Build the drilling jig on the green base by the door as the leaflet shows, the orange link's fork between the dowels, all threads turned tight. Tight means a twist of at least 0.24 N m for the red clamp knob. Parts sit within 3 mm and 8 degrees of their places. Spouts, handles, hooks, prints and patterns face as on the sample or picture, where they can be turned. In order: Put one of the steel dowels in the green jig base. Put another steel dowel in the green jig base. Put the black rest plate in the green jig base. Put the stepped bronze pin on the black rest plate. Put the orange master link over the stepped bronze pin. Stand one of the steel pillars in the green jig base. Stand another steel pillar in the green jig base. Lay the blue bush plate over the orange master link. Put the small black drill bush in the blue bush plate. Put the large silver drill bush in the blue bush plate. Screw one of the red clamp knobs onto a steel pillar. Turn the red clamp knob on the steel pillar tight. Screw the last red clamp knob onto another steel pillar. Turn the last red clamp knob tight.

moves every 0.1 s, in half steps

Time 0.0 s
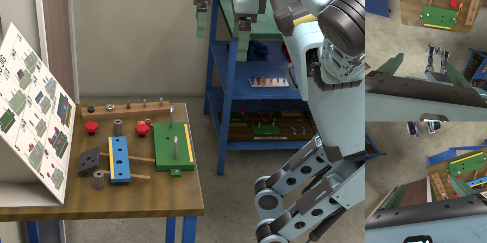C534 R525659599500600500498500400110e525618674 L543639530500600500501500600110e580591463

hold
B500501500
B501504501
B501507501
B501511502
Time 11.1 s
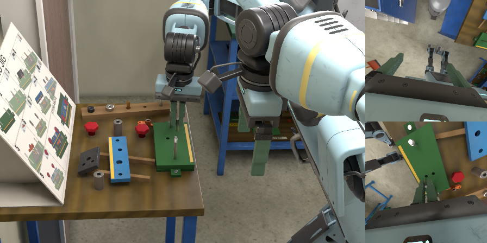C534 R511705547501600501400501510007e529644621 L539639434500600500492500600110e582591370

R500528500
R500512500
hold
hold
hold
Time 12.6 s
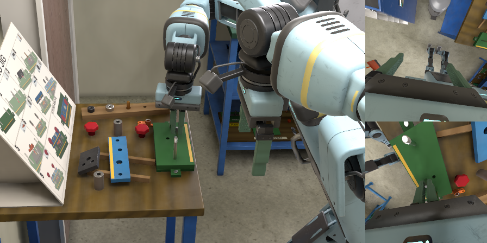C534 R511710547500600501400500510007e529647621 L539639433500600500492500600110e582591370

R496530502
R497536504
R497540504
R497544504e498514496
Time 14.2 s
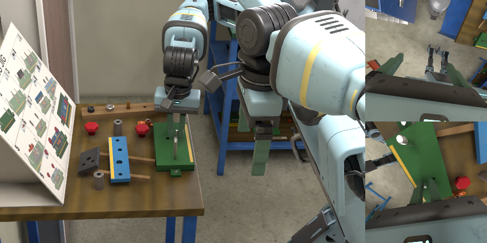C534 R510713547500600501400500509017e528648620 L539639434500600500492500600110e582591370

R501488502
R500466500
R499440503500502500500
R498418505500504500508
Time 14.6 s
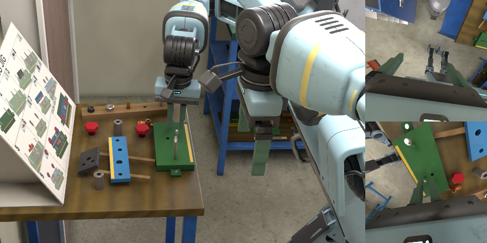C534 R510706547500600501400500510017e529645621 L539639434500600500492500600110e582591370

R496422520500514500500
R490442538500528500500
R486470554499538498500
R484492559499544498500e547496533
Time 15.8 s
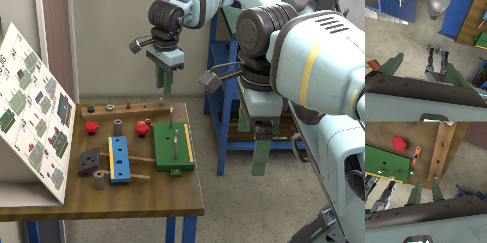C534 R501699582500600500446500584025e554644636 L539639434500600500492500600110e582591370

R487522551500536500500
R492528533500522500500
R495524513500510500500
R499514503
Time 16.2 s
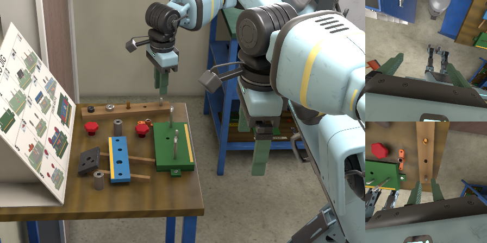C534 R499704588500600499458501591025e558645637 L539639434500600500492500600110e582591370

R500506500
hold
hold
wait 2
R502516499
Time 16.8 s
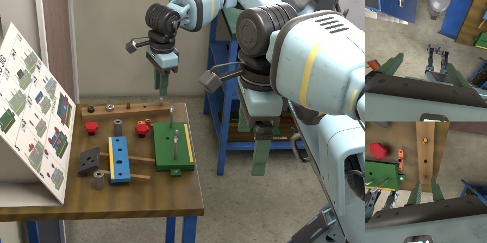C534 R499704588500600500458500591025e558646637 L539639434500600500492500600110e582591370

R504534498502502499500
R504540500
R500536500
R500524500
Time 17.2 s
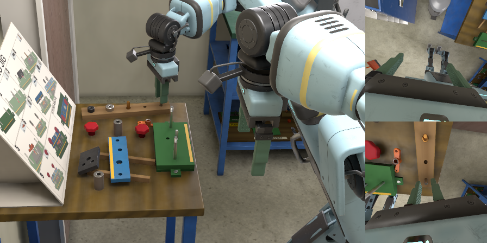C534 R500711588501600500459500591025e557647637 L539639434500600500492500600110e582591370

R500512500
R500504500
hold
R500500500500500500475
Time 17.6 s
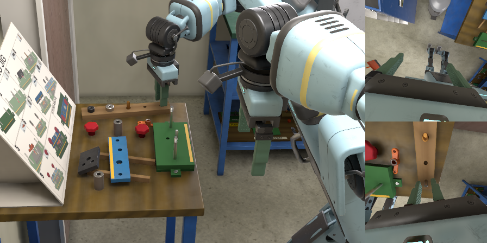C534 R500713588500600500459500591025e557647637 L539639434500600500492500600110e582591370

hold
hold
hold
hold
hold
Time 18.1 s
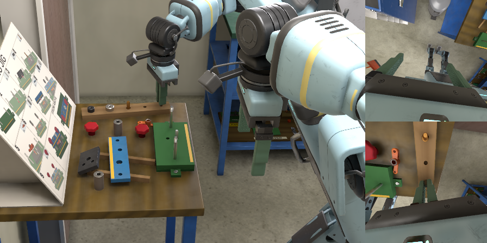C534 R500713588500600500459500591007e557647637 L539639434500600500492500600110e582591370

R500482500
R499462498
R501440488500502500500
R504426476500506500500e490482498
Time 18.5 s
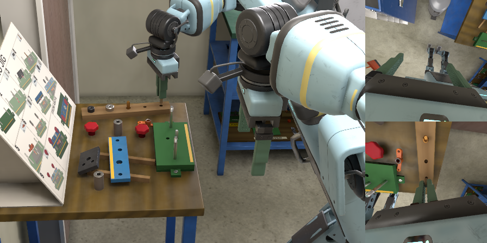C534 R500706587500600500460500591007e557646637 L539639434500600500492500600110e582591370

R507430452500512500500e473478491
R509444429500516500500e453478481
R510458412500520500500
R511466405500522500500
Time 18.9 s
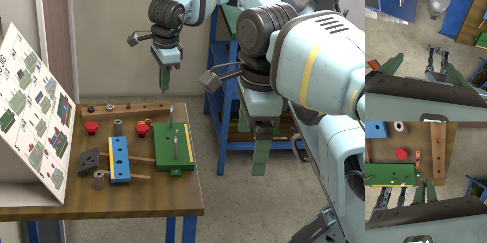C534 R501694576500600501468499595007e549642634 L539639434500600500492500600110e582591370

R513472404499524498500
R514478406499524498500
R511500410500522500500
R511528419500518500500e438494450
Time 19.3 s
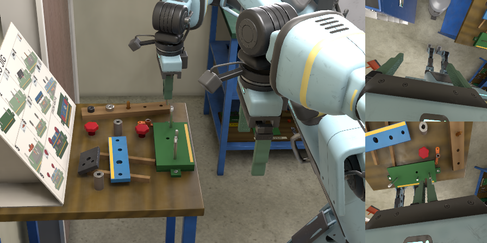C534 R504689553500600501486499599007e533639624 L539639434500600500492500600110e582591370

R508560447498512501500
R503580479498506501500
R503576496
R498550501
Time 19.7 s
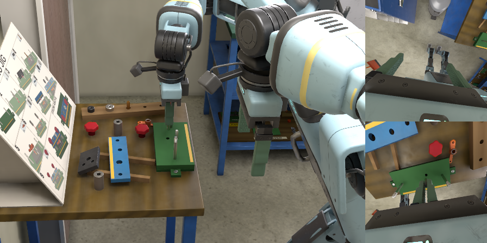C534 R505704546501600501492499600007e527643619 L539639434500600500492500600110e582590370

R498526501
R500512500
hold
hold
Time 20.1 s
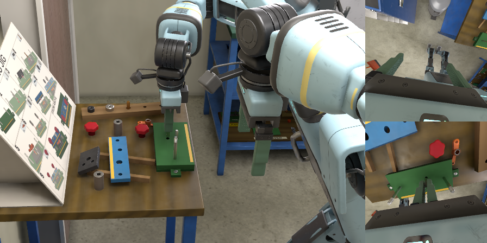C534 R505707546500600501492499600007e527645619 L539639434500600500492500600110e582590370

hold
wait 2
R498504501
R496508502
R499510503
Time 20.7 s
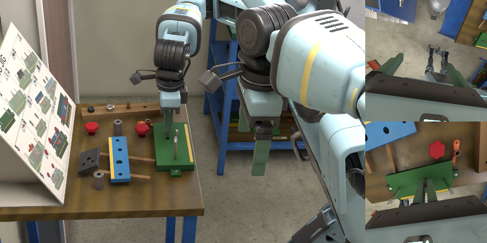C534 R505708546500600501492499600007e527646619 L539639434500600500492500600110e582590370

R503510501
R504512500
R500514500
R498518501
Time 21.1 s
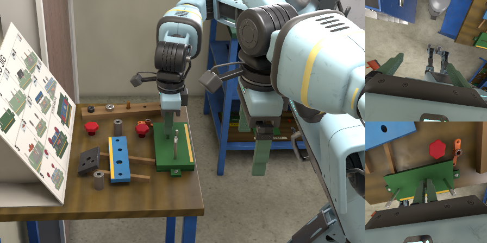C534 R505710546500600501492499600007e527646619 L539639433500600500492500600110e582590370

R498524501
R498528501
R496534502
R496538502e496512497
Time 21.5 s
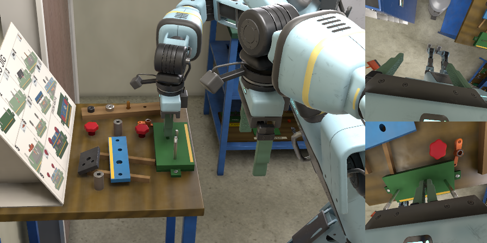C534 R505711546500600501492499600007e527647619 L540639433500600500492500600110e582590370

R496542502e496512497
Re497510499
hold
R496534502
